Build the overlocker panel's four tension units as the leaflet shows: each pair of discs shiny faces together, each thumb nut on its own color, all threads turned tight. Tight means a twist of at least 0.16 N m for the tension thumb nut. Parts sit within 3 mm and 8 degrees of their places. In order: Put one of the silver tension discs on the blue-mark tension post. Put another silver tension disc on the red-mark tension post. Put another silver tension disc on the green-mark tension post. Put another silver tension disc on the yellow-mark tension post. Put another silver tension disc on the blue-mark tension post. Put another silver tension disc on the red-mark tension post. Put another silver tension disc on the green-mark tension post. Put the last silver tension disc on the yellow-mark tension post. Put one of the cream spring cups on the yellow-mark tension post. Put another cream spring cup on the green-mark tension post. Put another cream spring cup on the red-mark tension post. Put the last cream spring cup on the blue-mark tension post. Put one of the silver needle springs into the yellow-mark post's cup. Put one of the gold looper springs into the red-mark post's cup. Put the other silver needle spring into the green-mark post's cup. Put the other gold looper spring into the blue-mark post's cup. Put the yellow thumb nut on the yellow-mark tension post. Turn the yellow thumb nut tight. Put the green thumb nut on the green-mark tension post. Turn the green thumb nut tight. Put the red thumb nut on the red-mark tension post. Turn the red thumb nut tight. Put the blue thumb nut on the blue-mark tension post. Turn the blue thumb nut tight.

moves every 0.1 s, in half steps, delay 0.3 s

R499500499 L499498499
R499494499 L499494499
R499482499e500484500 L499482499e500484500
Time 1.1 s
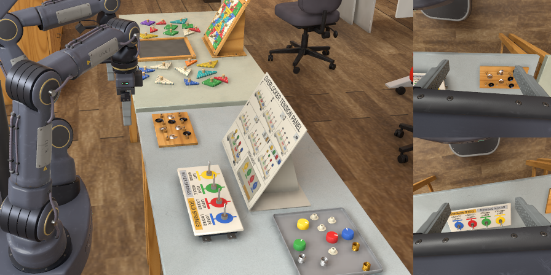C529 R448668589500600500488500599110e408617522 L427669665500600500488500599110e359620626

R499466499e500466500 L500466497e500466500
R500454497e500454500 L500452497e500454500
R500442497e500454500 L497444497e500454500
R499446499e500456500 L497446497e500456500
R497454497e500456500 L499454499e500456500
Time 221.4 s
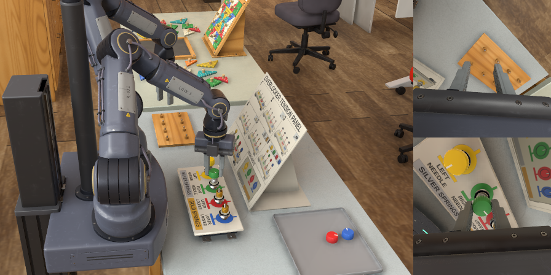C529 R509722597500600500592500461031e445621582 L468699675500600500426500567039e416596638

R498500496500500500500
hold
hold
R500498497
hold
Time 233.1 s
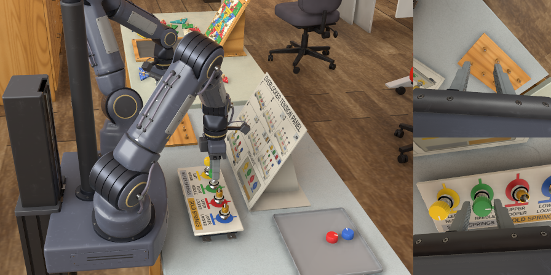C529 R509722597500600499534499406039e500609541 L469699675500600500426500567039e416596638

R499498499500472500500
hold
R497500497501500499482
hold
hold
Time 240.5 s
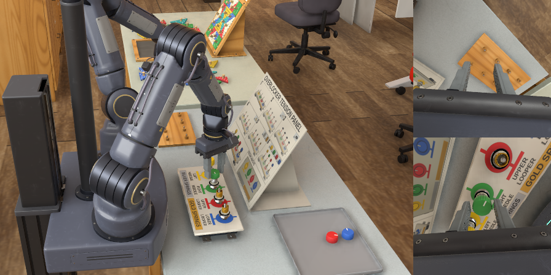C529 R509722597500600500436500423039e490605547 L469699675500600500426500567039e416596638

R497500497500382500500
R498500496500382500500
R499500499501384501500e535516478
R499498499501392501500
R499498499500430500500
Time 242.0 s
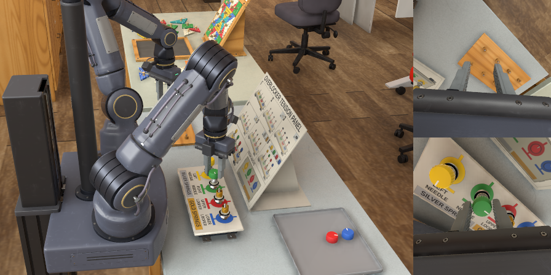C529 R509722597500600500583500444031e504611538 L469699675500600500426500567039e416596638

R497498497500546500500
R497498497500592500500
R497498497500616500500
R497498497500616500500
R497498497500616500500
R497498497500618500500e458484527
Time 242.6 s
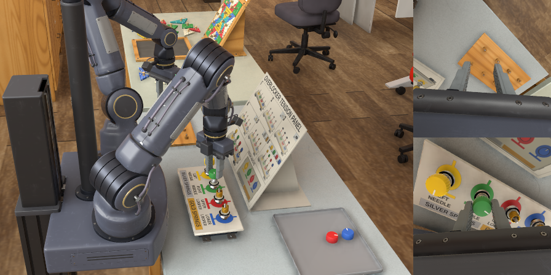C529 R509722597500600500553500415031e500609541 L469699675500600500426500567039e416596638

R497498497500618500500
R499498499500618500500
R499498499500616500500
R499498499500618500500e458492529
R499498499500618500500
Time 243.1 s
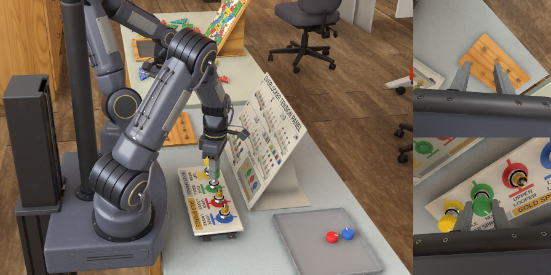C529 R509722597500600500454500411031e490606547 L469699675500600500426500567039e416596638

R499498499500616500500
R499498499500616500500
R499498499500618500500
R499498499500616500500e454502534
R499498499500616500500
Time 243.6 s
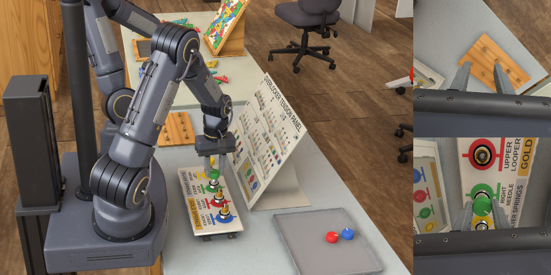C529 R509722596500600500400500493031e480604554 L469699675500600500426500567039e416596638

R499498499500618500500
R499498499500618500500
R499498499500616500500
R499498499500616500500
R499498499500618500500e451518537
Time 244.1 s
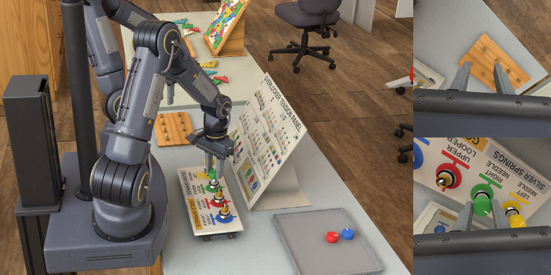C529 R509722597500600500444500583031e469605562 L469699675500600500426500567039e416596638

R500498497500616500500
R500498497500616500500
R500498497500618500500
R500498497500618500500
R500498497499618499500e454534537
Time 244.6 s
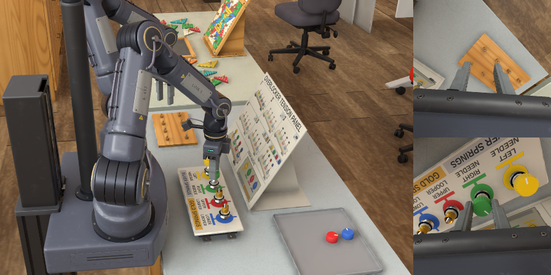C529 R509722597500600500542500591031e458610571 L468699675500600500426500567039e416596638

R500498497499616499500
R500498497500616500500
R500498497500618500500e463538534
R500498497500610500510
R500498497500570500508
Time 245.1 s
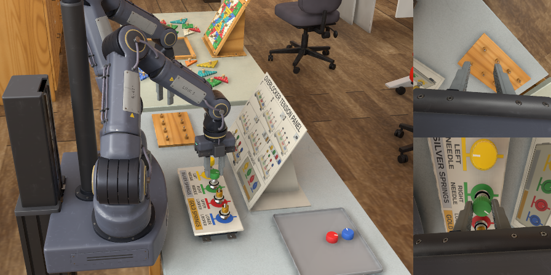C529 R509722597500600500600500510031e448617579 L468699675500600500426500567039e416596638

R497498497500530500500
hold
hold
R500500497
hold
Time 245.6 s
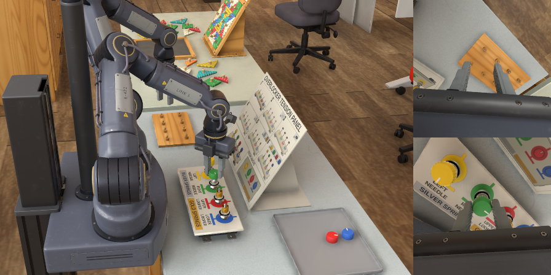C529 R509722597500600500586500449039e444622583 L468699675500600500426500567039e416596638

hold
hold
R499500499500456500500
R499500499500412500500
R500498497500386500500e530468474
R500498497500388500500
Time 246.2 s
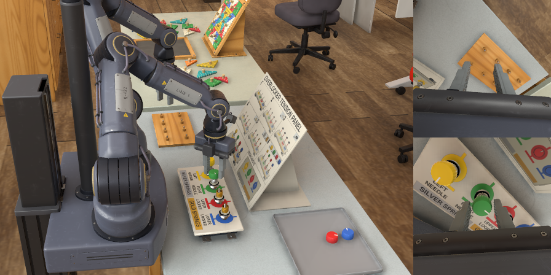C529 R509722597500600500587500451039e445621582 L468699675500600500426500567039e416596638

R499498499500386500500
R499498499500386500500
R499500499500386500500
R499500499500386500500e536476471
R500498497500386500500
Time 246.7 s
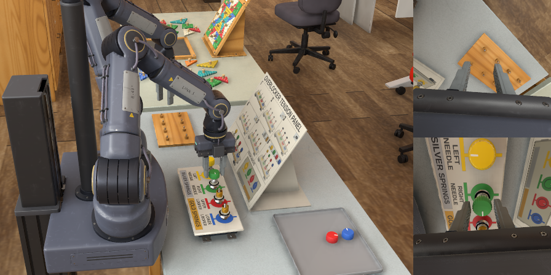C529 R509722597500600500585500553039e453613575 L468699675500600500426500567039e416596638

R500498497500388500500
R500498497500386500500
R499500499500388500500
R499498499500386500500e537488472
R499498499500386500500
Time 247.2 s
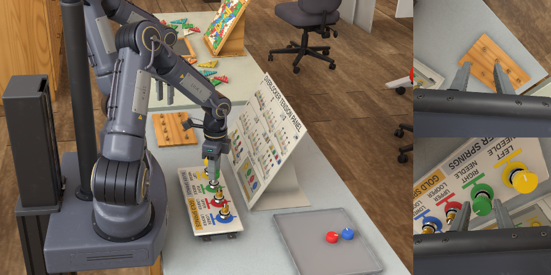C529 R509722597500600500500500600039e464607566 L468699675500600500426500567039e416596638

R499498499500388500500
R500500497500388500500
R498500496500388500500
R497498497500386500500
R499498499500388500500e535500475
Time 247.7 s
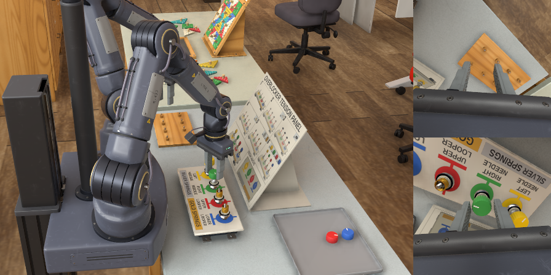C529 R509722597500600500421500562039e474604559 L468699675500600500426500567039e416596638

R499498499500386500500
R499500499500386500500
R498500496500388500500
R498500496500388500500
R499498499500386500500e536508476
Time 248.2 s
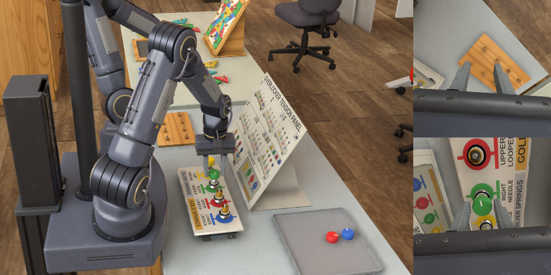C529 R509722597500600500410500457039e485604551 L469699675500600500426500567039e416596638

R499498499500388500500
R499498499500388500500
R498500496500388500500
R500500497500394500500
R499500499500432500500
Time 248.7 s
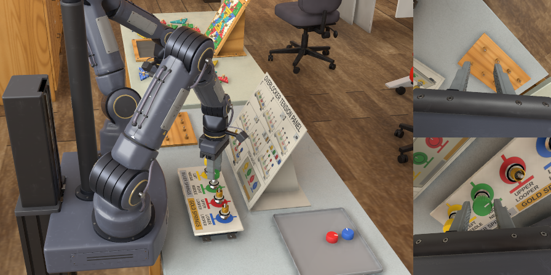C529 R509722597500600500477500403039e494607545 L469699675500600500426500567039e416596638

hold
R497498497501496501500
R497498497501500501482
hold
hold
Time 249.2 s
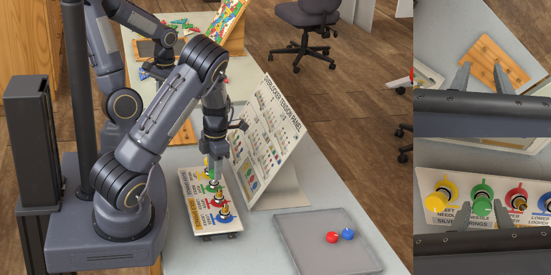C529 R509722597500600500537500407039e500609541 L469699675500600500426500567039e416596638

hold
hold
hold
hold
hold
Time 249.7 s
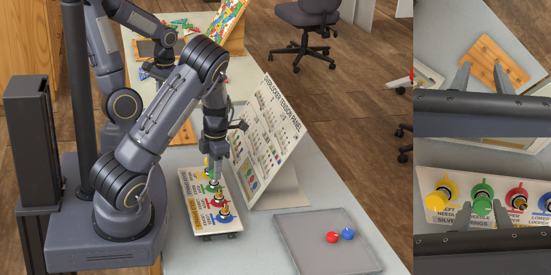C529 R509722597500600500537500407031e500609541 L469699675500600500426500567039e416596638

R499500499500546500500e478490515
R499500499500590500500
R499500499499612499500
R499500499499614499500
R499500499500616500500
R499500499500616500500
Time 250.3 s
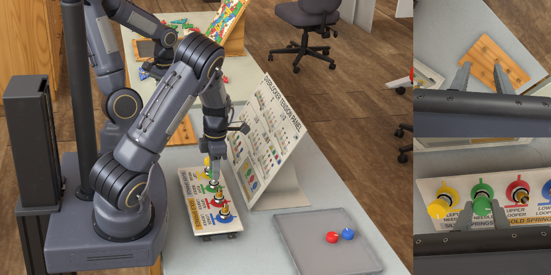C529 R509722597500600500499500400031e494607544 L468699675500600500426500567039e416596638

R499500499500614500500
R499500499500614500500e457494531
R499500499500614500500
R499500499500612500500
R499500499499612501500
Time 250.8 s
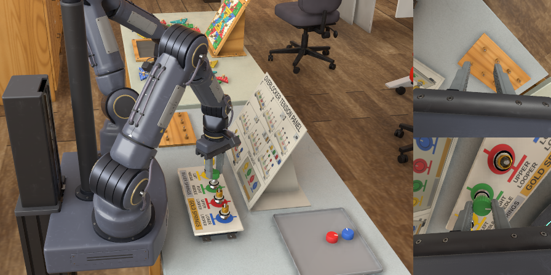C529 R509722597500600500409500458031e485604551 L469699675500600500426500567039e416596638

R499500499499616501500
R499500499500614500500e457504534
R499500499500612500500
R499500499500612500500
R499500499500616500500
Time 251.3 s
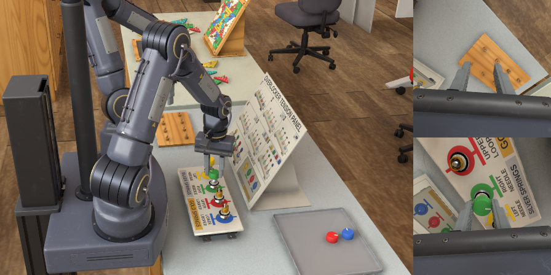C529 R509722597500600500411500545031e474604559 L469699675500600500426500567039e416596638

R499500499500616500500e456514535
R499500499500612500500
R499500499500612500500
R499500499500612500500
R499500499500614500500e456524535
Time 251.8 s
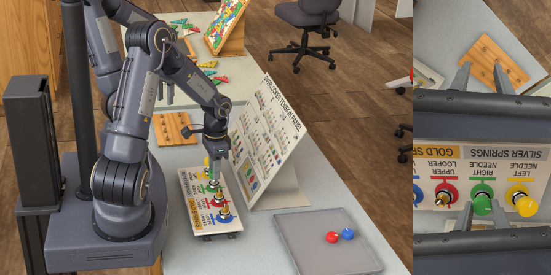C529 R509722597500600500491500600031e464607567 L469699675500600500426500567039e416596638

R499500499500614500500
R499500499500616500500
R499500499500610500500
R499500499500594500500
R499500499500572500500e474524522
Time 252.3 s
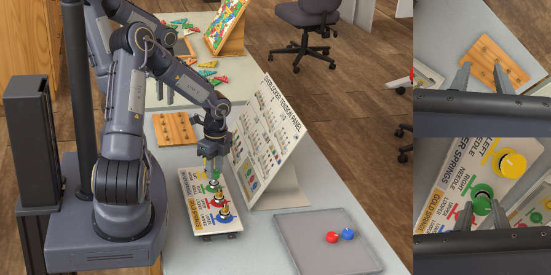C529 R509722597500600500584500554031e453613575 L468699675500600500426500567039e416596638

R499500499500544500500
R499500499500524500500
R500500497500512500500
hold
hold
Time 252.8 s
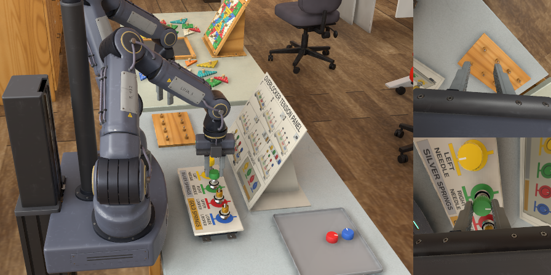C529 R509722597500600500600500503031e448618579 L468699675500600500426500567039e416596638

hold
hold
R498500496500502500510
hold
hold
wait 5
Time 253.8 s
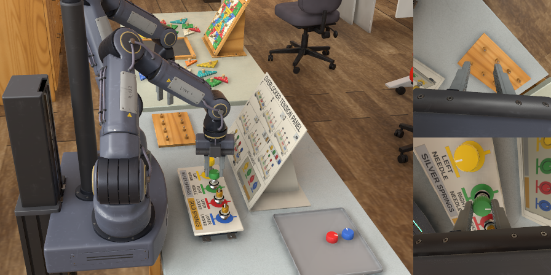C529 R509722597500600500600500500031e448618579 L468699675500600500426500567039e416596638

R500488500500492500500
R501468499500476500500
R507458481500454500500
R517466453500436500500
R530478424500426500500
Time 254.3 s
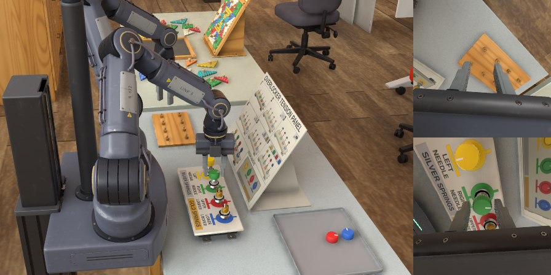C529 R509718596500600500599500510041e448616578 L468699675500600500426500567039e416596638

R544488407500422500500
R555496401500422500500e572464441
R564502401500422500500e582472440
R570506406500422500500e586480441
R577508410500422500500e590488440
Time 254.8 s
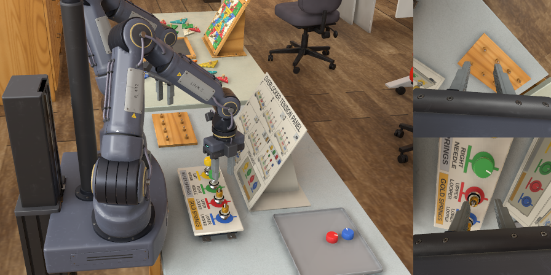C529 R518715579500600500577500564041e461605564 L468699675500600500426500567039e416596638

R581510420500422500500e589500444
R587514428499422499500
R593516434499422499500
R599518442500422500500
R602520453500424500500
